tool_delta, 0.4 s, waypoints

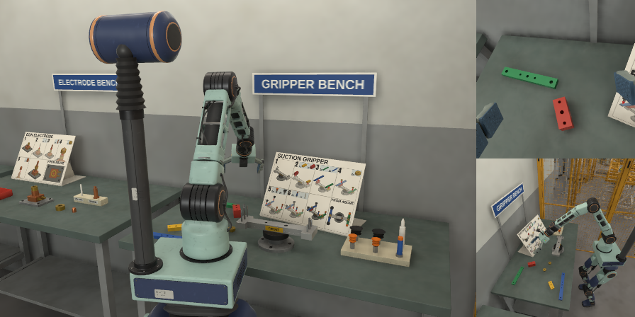R -2 515 1770, -7 69 72, 100 5 5, 138. Base. Camera 1581, -1 25 97, 100 3 0

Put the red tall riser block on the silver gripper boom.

R499473524497498495500
